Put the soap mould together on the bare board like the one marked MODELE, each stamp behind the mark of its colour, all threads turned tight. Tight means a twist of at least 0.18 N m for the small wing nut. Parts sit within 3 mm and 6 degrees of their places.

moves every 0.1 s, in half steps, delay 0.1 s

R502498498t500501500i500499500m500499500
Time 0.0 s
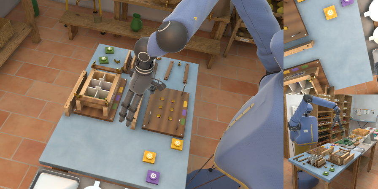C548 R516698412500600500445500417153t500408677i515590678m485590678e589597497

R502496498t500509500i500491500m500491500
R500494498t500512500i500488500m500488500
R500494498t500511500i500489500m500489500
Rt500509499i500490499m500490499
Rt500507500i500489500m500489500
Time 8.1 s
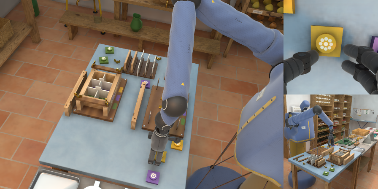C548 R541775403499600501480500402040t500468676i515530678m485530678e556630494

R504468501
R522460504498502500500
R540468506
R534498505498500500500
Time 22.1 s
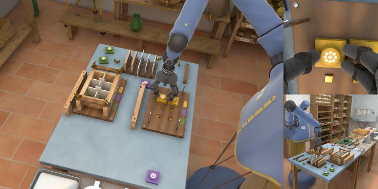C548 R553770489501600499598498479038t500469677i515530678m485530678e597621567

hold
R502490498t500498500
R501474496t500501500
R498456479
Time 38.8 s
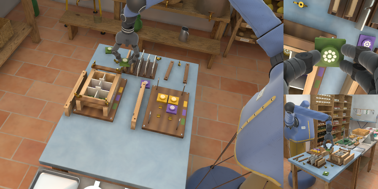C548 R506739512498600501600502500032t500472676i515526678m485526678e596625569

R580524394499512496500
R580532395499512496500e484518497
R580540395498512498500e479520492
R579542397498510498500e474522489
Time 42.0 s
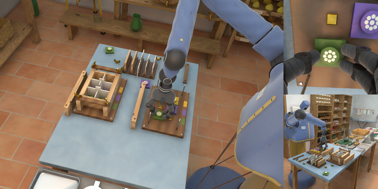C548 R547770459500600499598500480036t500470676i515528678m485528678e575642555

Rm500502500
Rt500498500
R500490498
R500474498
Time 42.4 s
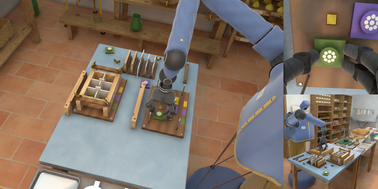C548 R547769459500600499598500480040t500468676i515530678m485530678e575642555

R498454508500516500500
R493438527500544500500e537468530
R487432546500570500500e548468544
R484432558500586500500e553476549
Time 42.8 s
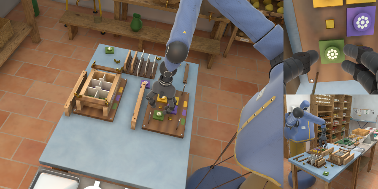C548 R545759465500600499588500453040t500468676i515530678m485530678e582635560

R483436564500596498500e553484551
R481436564500598498500e553486549
R481442564502598500500e548490544
R481450564502600500500e545496541
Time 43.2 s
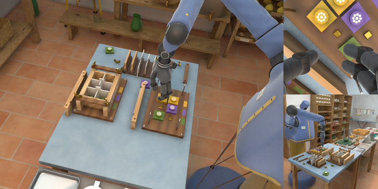C548 R542746479499600499537499407040t500468676i515530678m485530678e593632571

R481464564502600498500e539502538
R481478566500600498500e534510535
R481492566502598498500e536486523
R483502566502598498500e542450506
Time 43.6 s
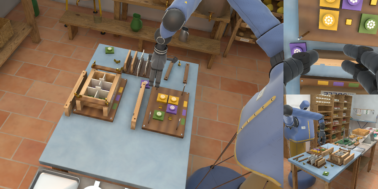C548 R537741495500600500458500409040t500468676i515530678m485530678e601631578

R481512564502598500500e540440496
R481524564502598500500e528480512
R483540566500600500500e517528530
R483560568500600500500e508560540
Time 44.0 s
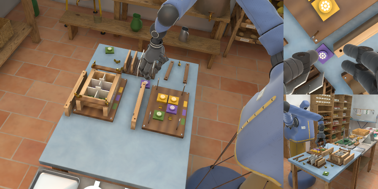C548 R533746507500600500413500452040t500468676i515530678m485530678e607626579

R484576560502586500500e499568536
R488586542502566500500e490570529
R493576523502544502500e490558520
R498556512502526502500e491544515
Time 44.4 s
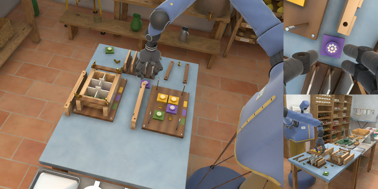C548 R530763517501600500400501500040t500468676i515530678m485530678e606639585

R501530504502512502500e496526509
R502512500
hold
hold
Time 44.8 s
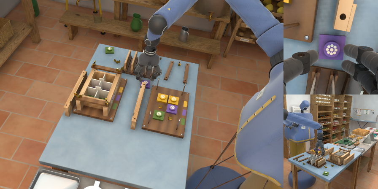C548 R530768518500600500400500506040t500468676i515530678m485530678e605642586

R499514494500500500500
R497530493500502500500
R497536493
R499528496
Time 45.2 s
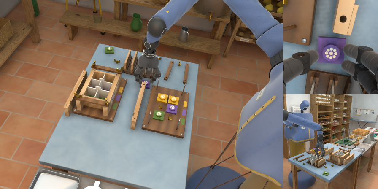C548 R530773518500600500400500507040t500468676i515530678m485530678e603645586

R503514496
R502504498
hold
hold
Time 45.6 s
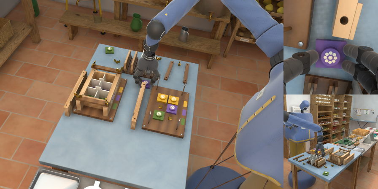C548 R530775517500600500400500507040t500468676i515530678m485530678e603647586

hold
hold
R502498498i500501500m500501500
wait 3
R500498498t500504500i500496500m500495500
hold
Ri500496500
Rt500504500i500495500m500495500
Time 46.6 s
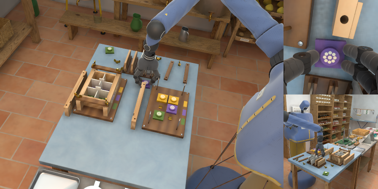C548 R530775518500600500400500507036t500470676i515528678m485528678e603647586

Rt500499500m500495500
Ri500495500m500495500
Ri500501500m500494500
Rt500503500i500499500m500499500
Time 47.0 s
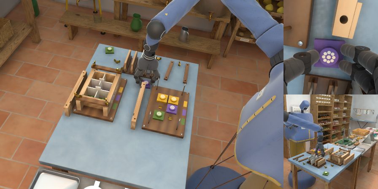C548 R530775518499600500400499507034t500469677i515526678m485525678e603647586

Rt500507499i500498499m500498499
Rt500510498i500494498m500496498
R502490498m500495498
R503472496i500493498m500494498e506486499
R504442493500496500500m500493498e513462494
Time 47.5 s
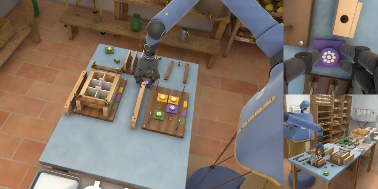C548 R530772518500600500400500507032t500471677i515526678m485525678e604645586

R505410487500490500500
R509386475500480500500
R516376462500468500500e524430482
R526392442500448498500e512430472
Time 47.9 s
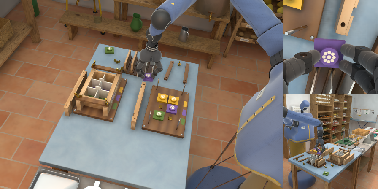C548 R532752514499600500400499493032t500471677i515526678m485525678e609632584

R537426418500426498500e495442464
R542474402500412498500e477464461
R545514397500406498500e461486460
R545544397500404498500e447504459
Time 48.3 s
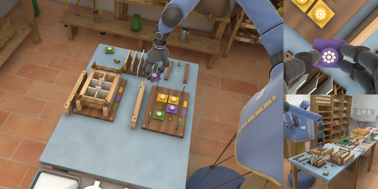C548 R540745495499600501421500438032t500471677i515526678m485525678e605623575

R546564399500404498500e436516455
R543572409500416500500e435526457
R535572425498432500500e440534462
R522558451498454500500
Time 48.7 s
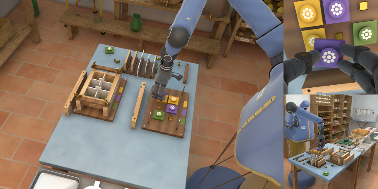C548 R548759477500600501471501404032t500471677i515526678m485525678e591626565

R511544474498478500500
R506526491498494500500
hold
hold
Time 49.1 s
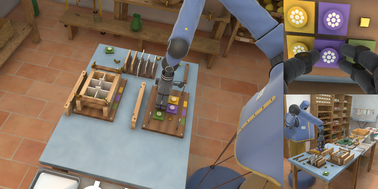C548 R550766474500600500481500402032t500471677i515526678m485525678e587631563

hold
hold
hold
R501506496
R501512494502502502500
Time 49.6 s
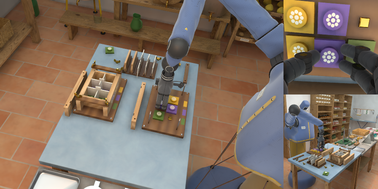C548 R550767474500600500481500402032t500471677i515526678m485525678e587631563

R501514494
R501510496
R500510498
R500508498
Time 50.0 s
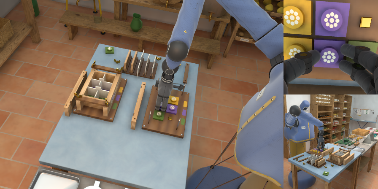C548 R550769474499600501480500402032t500471677i515526678m485525678e585633563

R500506498
hold
hold
Rt500507498i500495499m500494499
Rt500503499i500499499m500499499
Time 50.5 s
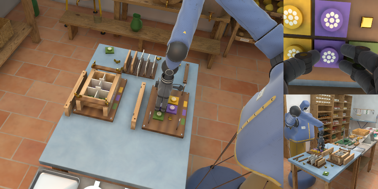C548 R549770474499600500480500402033t500471677i515526678m485526678e585634563

Rt500499500i500503500m500503500
Rt500497500i500505500m500505500
Rt500497500i500505500m500505500
Rt500497500i500505500m500505500
Rt500497500
Ri500504501
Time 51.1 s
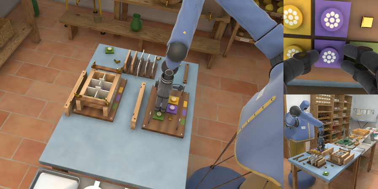C548 R549770474499600500480500402038t500469676i515530677m485530677e585634563

R502490498t500497501m500503501
R502474498m500503501
R492458511500498500500i500501501m500501501e524472511
R477446532500496500500t500501500i500499500m500499500e539466520
R460444559500494500500i500498500e550472534
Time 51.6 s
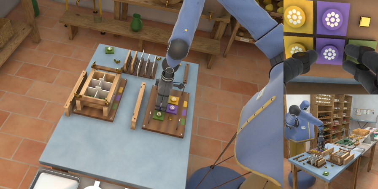C548 R548764476499600500481500402044t500466677i515533679m485532679e590628565

R445448581500494500500e553482541
R436458595500492500500e549488540
R433468601500492500500e540496534
R431478601502492500500e531502529
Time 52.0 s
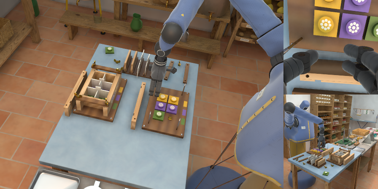C548 R536755493499600500486500401041t500468677i515531678m485531678e600625573

R432486599502492500500e520506520
R431490601502492500500e515506517
R431490603502490500500e510506512
R433488601502490502500e505508507
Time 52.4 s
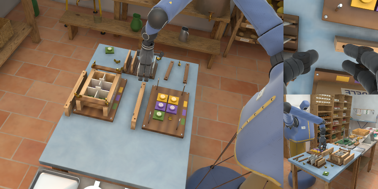C548 R520752518500600499493499400041t500468677i515531678m485531678e604626577

R433490601504492503500e499508504
R431490603504492503500e490508498
R431494603502492500500e483510493
R431500601502492500500e476526495
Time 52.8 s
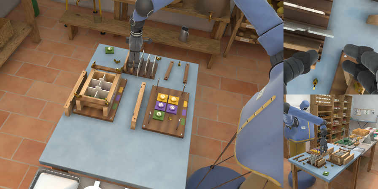C548 R507751537500600499499499400041t500468677i515531678m485531678e603627576

R431510601502492502500e469550504
R434524599504492503500e465556501
R434534597504492503500e454550487
R435540593504492501500e447556479
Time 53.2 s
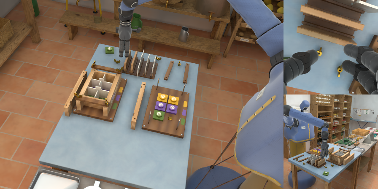C548 R491755561500600499505499400041t500468677i515531678m485531678e596636576

R435542593502492500500e446574483
R440544588502492502500
R445540581504492503500
R455530564504494503500
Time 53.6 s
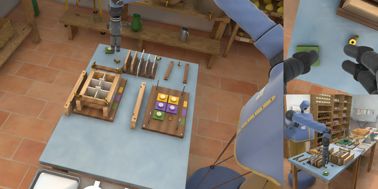C548 R479763578500600499511498401041t500468677i515531678m485531678e586648571

R469520543504496503500
R484510521
hold
R498498498
